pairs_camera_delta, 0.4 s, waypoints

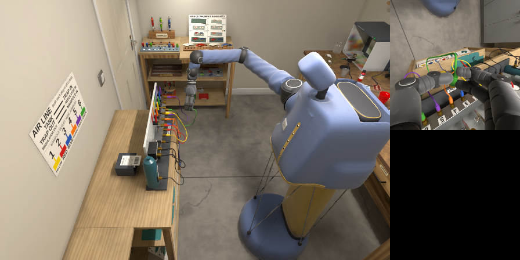R -34 -137 1709, -6 96 27, -21 25 -94, 3, tips 0 -15 158, 15 10 160, -15 11 160. Base. Camera 2076, 0 -73 -69

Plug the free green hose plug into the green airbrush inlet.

position x=-8 y=-8 z=-14 rotation rx=+6.2 ry=-4.1 rz=-2.6 grip=-3 thumb thumb_x=+0 thumb_y=+13 thumb_z=-7 index index_x=+0 index_y=-11 index_z=-6 middle middle_x=+0 middle_y=-13 middle_z=-6 | base forward=+0 left=+0 turn_left=+0.0
